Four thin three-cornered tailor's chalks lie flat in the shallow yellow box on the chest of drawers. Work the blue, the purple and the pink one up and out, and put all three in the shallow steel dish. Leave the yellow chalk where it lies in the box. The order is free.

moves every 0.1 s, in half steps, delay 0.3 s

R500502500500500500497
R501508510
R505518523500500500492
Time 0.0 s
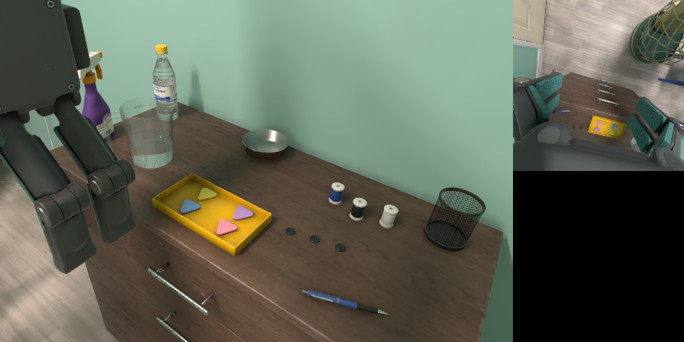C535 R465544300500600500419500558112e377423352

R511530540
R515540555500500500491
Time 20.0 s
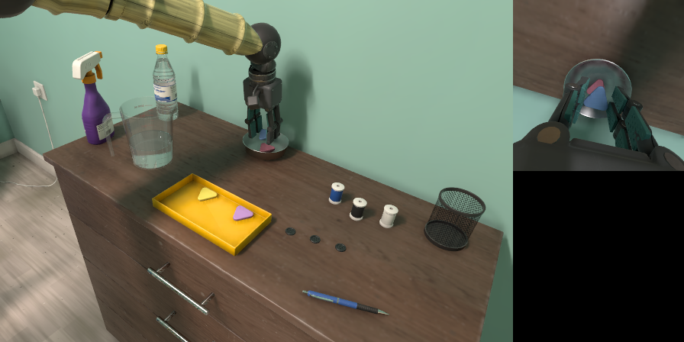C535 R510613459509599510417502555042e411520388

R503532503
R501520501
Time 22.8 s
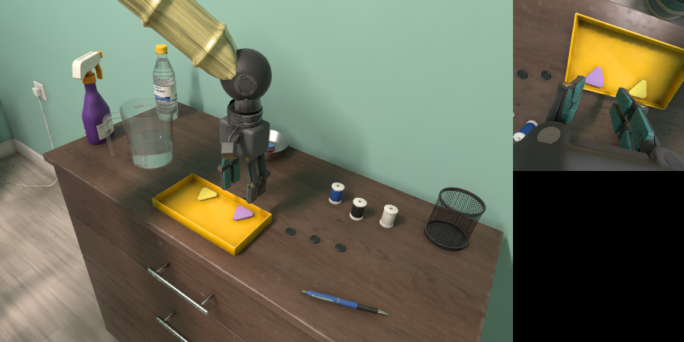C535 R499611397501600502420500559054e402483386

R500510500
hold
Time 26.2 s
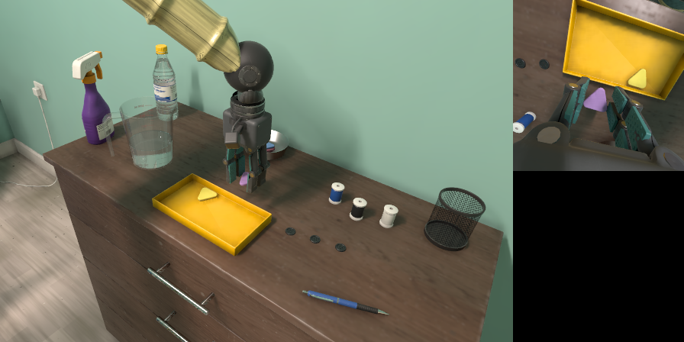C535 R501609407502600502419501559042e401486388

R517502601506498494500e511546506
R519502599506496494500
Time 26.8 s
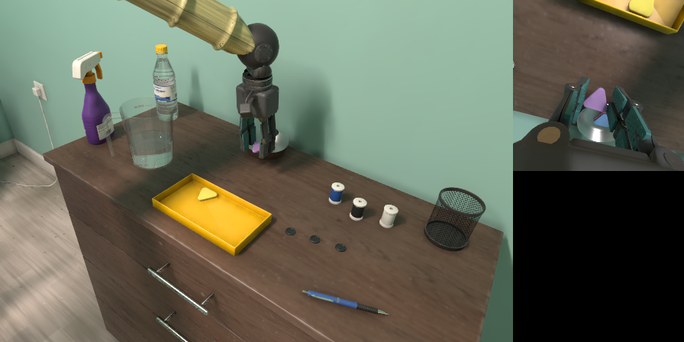C535 R507609439506600506418502557042e403501391

R511518548504498496500
R507522527
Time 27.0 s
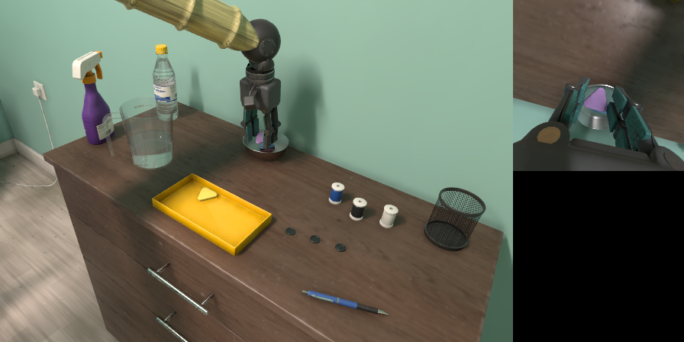C535 R509609452508599508417502556042e407512390

R503516511
hold
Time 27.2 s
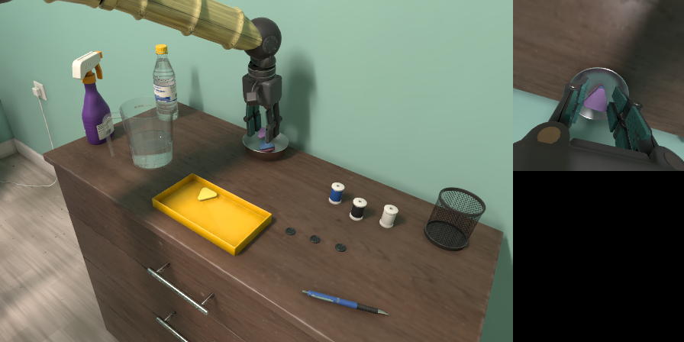C535 R510610457508599508417503556042e408516389

hold
hold
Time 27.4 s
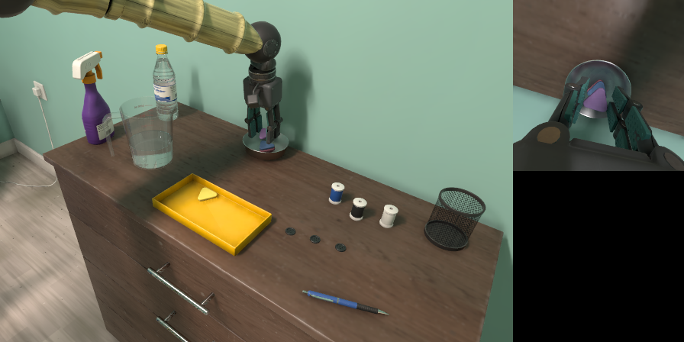C535 R510613459509599509417503555042e410521388

R499512499
R499524499
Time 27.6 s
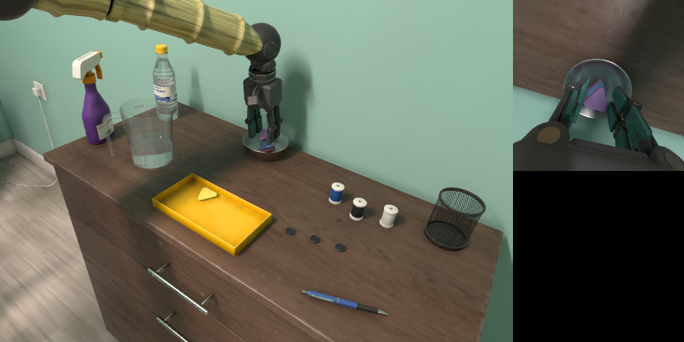C535 R510613459510599509417503555042e410521388

R501530499
R501526499
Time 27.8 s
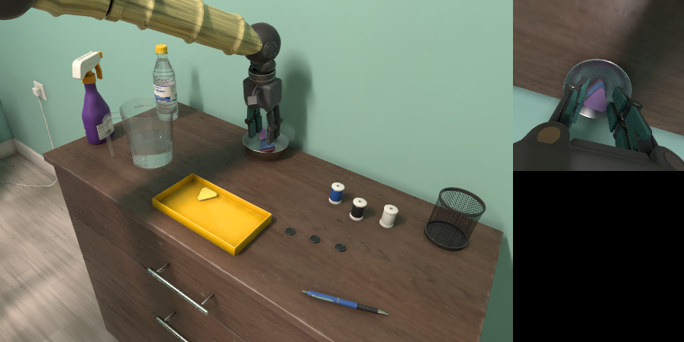C535 R510613459510599510417503555042e410521388

R500518500
R500508503501500499510
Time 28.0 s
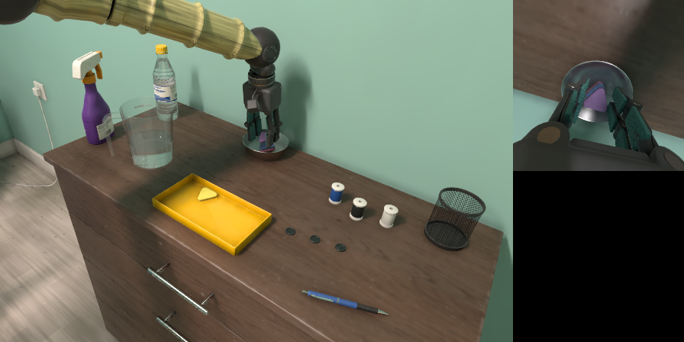C535 R510617459510599509417503555042e411523388

R499504501501500499507
hold
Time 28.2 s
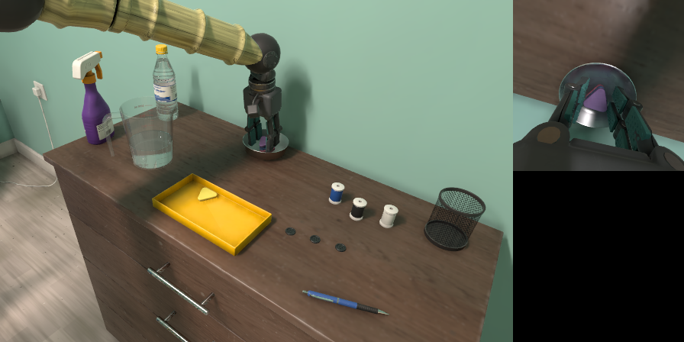C535 R511619459509599509417503555042e411525388

hold
hold
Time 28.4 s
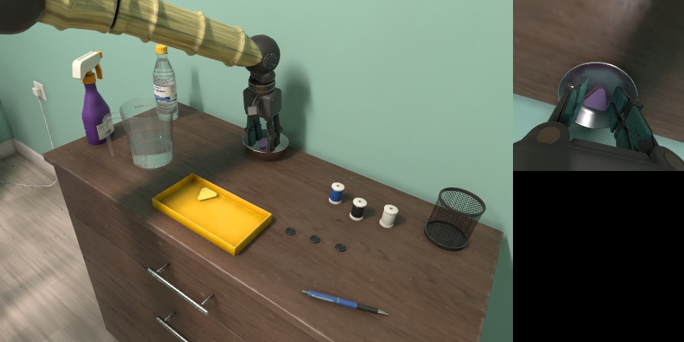C535 R511619459510599510417503555052e411525388

hold
R497482497
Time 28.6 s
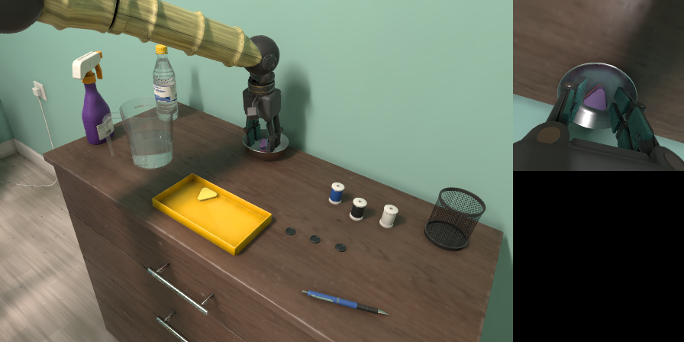C535 R510620459510599510417503555049e411525388

R496462496500500500504e494460506
R492440494
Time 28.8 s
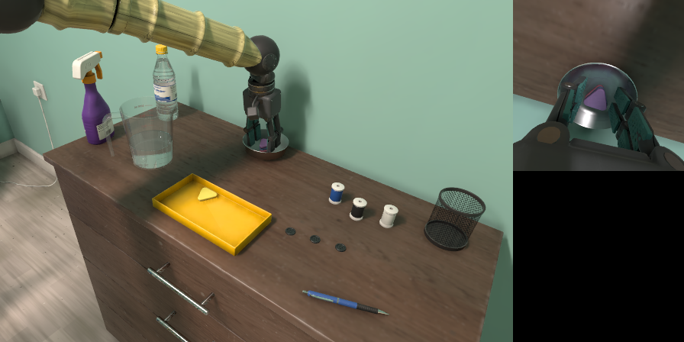C535 R511620459510599510417503555049e411525388

R489428489499500501529
R483420472
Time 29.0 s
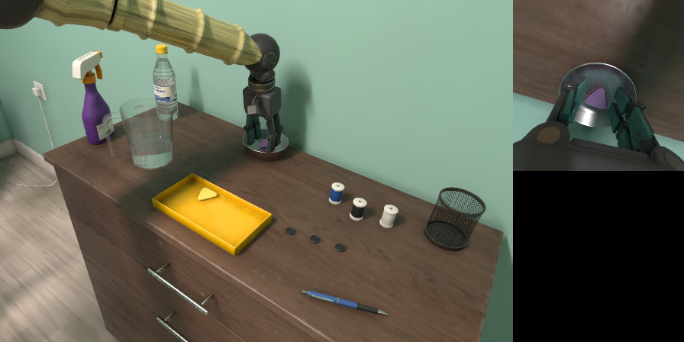C535 R510615459510599510417503555052e410521388

R476422453500500500536
R471432442500500500500
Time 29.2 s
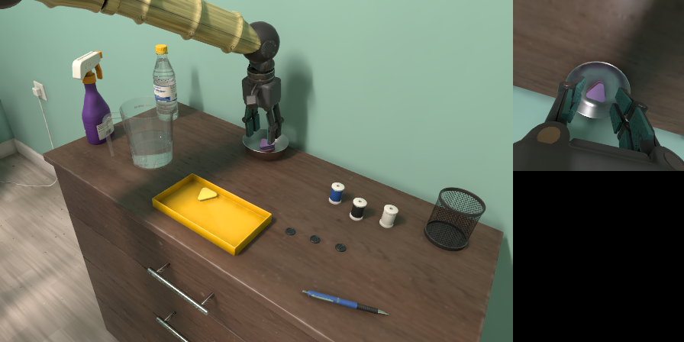C535 R509610458510599510417503555057e409517389

R472448440499500501520e459414501
R478466449e473436498
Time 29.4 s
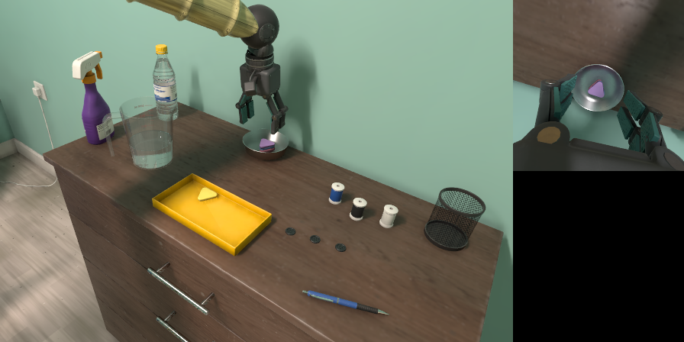C535 R507599453510599511417502555092e402502391

R486478463e479458498
R492492480e490482498
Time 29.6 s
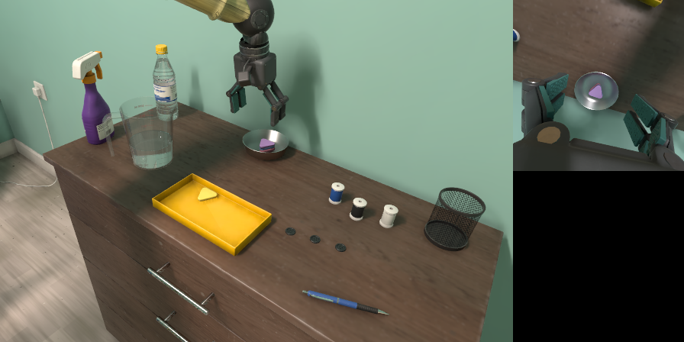C535 R504593446510599511417502555109e397492392

hold
hold
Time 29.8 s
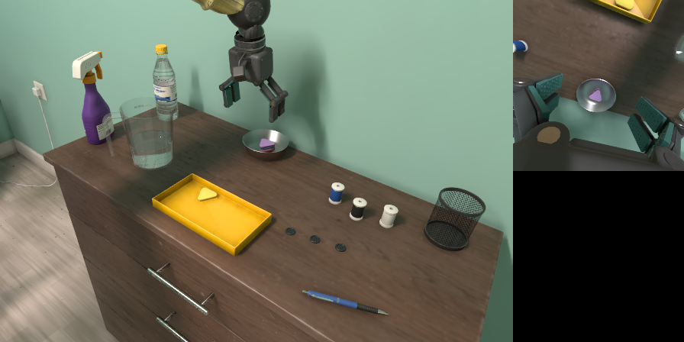C535 R503590443510599511417502555112e396489392

hold
hold
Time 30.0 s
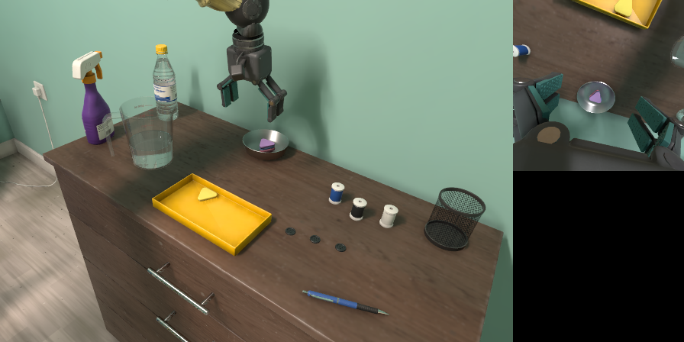C535 R502589441509599511417502555112e394486391

hold
hold
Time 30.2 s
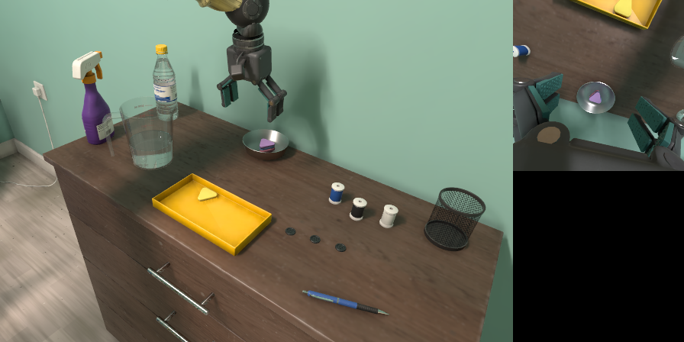C535 R502590441509599510417502555112e394487391

hold
hold
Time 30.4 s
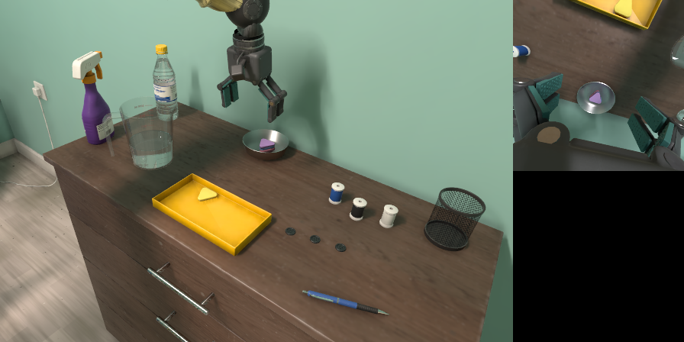C535 R502590441509599510417502555112e395487391

hold
R499500499
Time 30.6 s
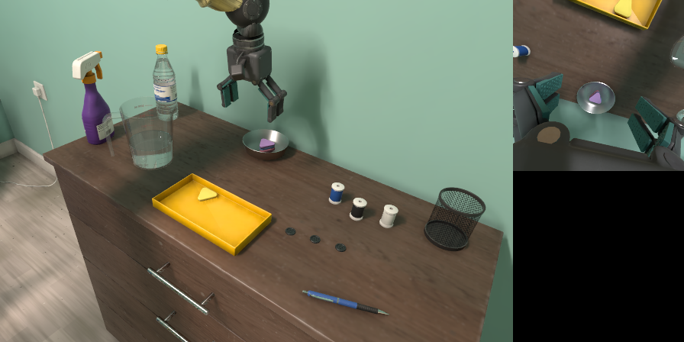C535 R502590441509599510417502555112e395487391

hold
hold
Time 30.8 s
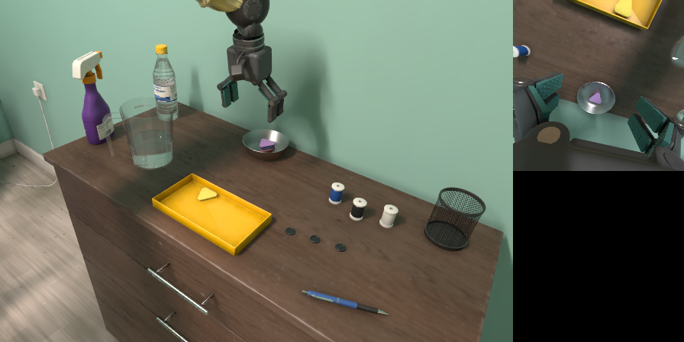C535 R502590441509599510417502555112e395487391

hold
hold
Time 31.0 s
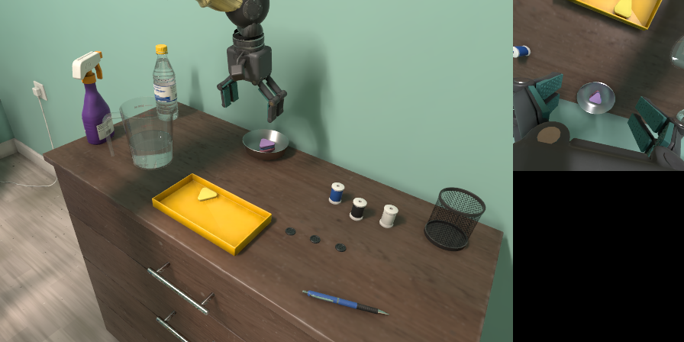C535 R502589441509599510417502555112e395487391

hold
hold
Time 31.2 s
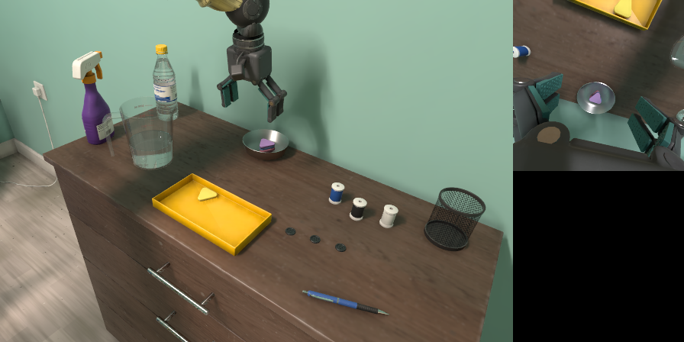C535 R502589441509599510417502555112e394487391

hold
hold
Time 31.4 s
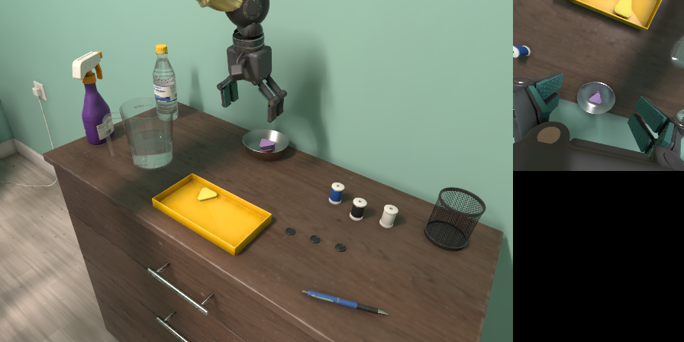C535 R502589441509599510417502555112e394487391

done
